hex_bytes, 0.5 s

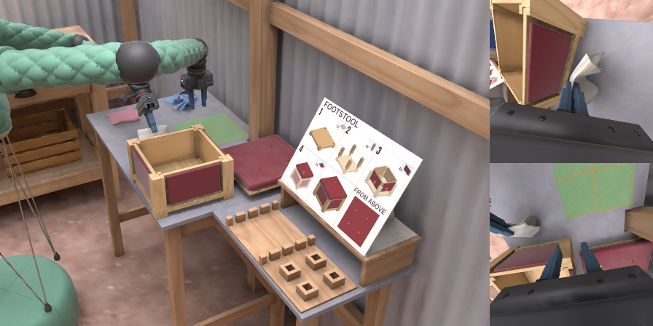R -168 891 1832, 0 100 0, 87 0 49, 37. L -335 981 1799, 32 75 -58, -38 66 64, 3. Base. Camera 1103, 0 53 85, 100 -1 0

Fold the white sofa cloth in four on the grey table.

800800800800800800AA78247C88498907FA809F34800800800
